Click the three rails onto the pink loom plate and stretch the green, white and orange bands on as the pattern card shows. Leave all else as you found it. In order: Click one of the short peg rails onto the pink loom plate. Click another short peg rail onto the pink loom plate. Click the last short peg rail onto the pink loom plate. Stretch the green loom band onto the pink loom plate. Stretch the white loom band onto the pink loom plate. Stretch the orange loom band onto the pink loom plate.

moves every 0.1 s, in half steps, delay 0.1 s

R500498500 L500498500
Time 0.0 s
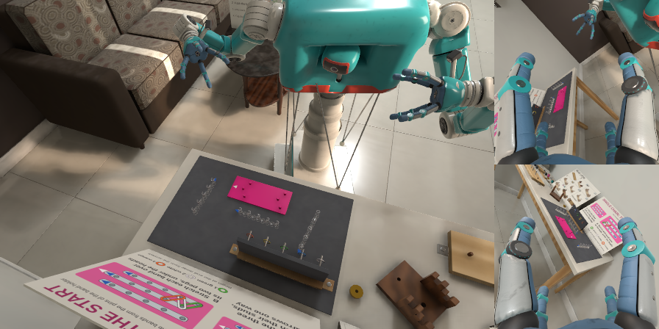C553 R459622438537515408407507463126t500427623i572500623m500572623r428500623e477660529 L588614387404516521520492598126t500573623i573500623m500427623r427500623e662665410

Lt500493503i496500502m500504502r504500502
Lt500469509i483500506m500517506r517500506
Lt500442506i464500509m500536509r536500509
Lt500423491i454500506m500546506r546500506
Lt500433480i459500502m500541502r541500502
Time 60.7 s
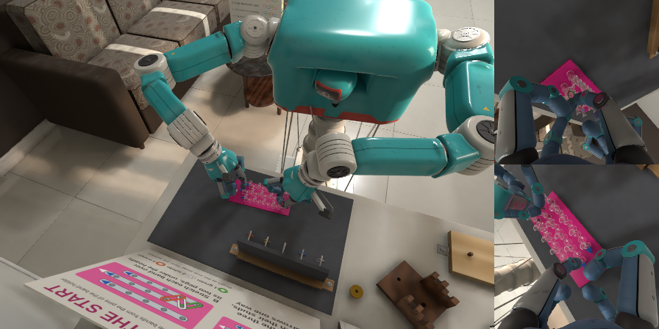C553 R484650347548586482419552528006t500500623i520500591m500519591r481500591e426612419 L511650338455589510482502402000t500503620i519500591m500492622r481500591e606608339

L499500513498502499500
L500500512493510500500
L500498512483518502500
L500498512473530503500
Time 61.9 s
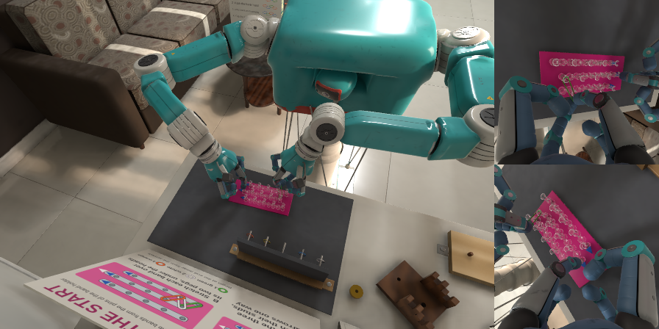C553 R484651347548586482419552528006t500500623i520500591m500519591r481500591e426612419 L512649348456589489422456455000t500503620i519500591m500492622r481500591e606601339

L502506513461552484500e487472506
L503506511463552484500e486468508
Rt500499501 L508506507464552482500e489472507
L513506501464550479500
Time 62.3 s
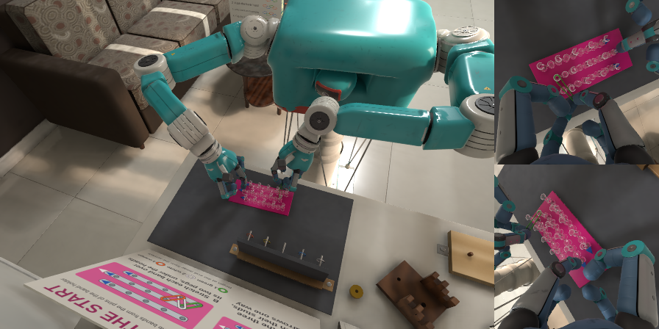C553 R484651347548586482419551528006t500500623i520500591m500519591r481500591e426612419 L513651350460589479409460502000t500503620i519500591m500492622r481500591e603595340

R499536502 L518508497466548478500
Rt500500501 L517504494471544481500
L519502490478536483500
L519500490485528487500
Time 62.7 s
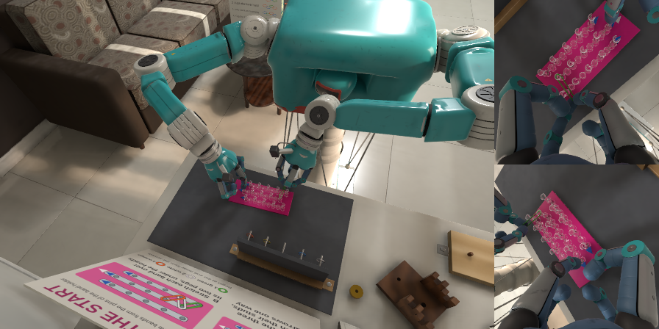C553 R484651347548586482419552528007t500499623i520500591m500519591r481500591e426612419 L517652350464589471411478541000t500503620i519500591m500492622r481500591e602590341

L519500490490520490500
Rt500501501 L520504489492514493500
L516506488496512495500
L506510494497510494500
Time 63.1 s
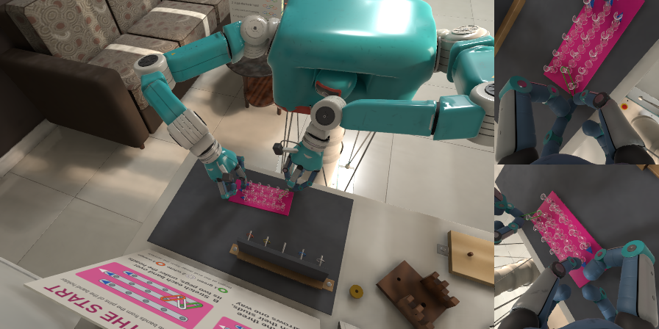C553 R484650347548586482419552528006t500500623i520500591m500519591r481500591e426612419 L521652348466589469417488555000t500503620i519500591m500492622r481500591e605588341

Rt500500501 L497514501495510493500
L490510506492512491500
L488502505492514491500
L492498502494508494500
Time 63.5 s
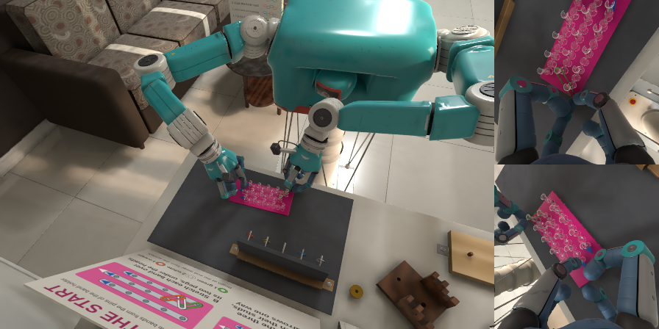C553 R484650347548586482419552528006t500500623i520500591m500519591r481500591e426612420 L520654348468589468422495563000t500503620i519500591m500492622r481500591e603588341

R502538501 L496500500
hold
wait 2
Lt500509501m500494500
Lm500493501
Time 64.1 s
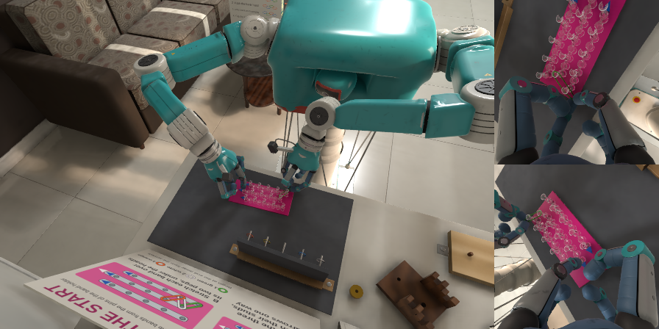C553 R484650347548586482419552528006t500500623i520500591m500519591r481500591e426612420 L520654348469589467424497565000t500503620i519500591m500492622r481500591e602588342

hold
Lt500503500
hold
Lm500499500
